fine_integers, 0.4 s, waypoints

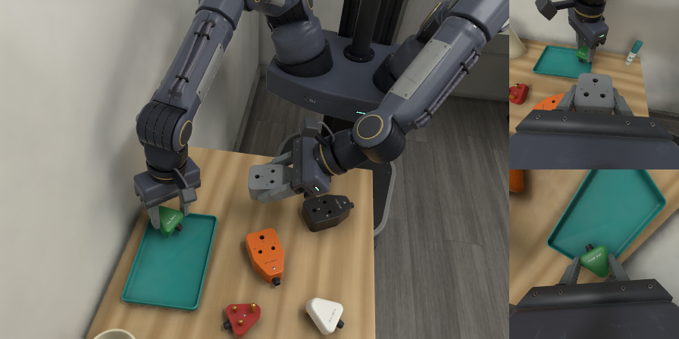R 674 -240 46, 12 -7 -99, 83 -55 14, 52. L 584 -70 118, 22 -77 -60, -96 -28 0, 60. Camera 1038 76 708, -61 -23 -76, -35 94 0
67377,-23968,4575,26605,14337,1149,5162,58391,-7041,11838,19305,-14471,9651,5972

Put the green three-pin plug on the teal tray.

67382,-24013,4580,26608,14341,1149,7162,58379,-7026,11883,19304,-14471,9654,4976
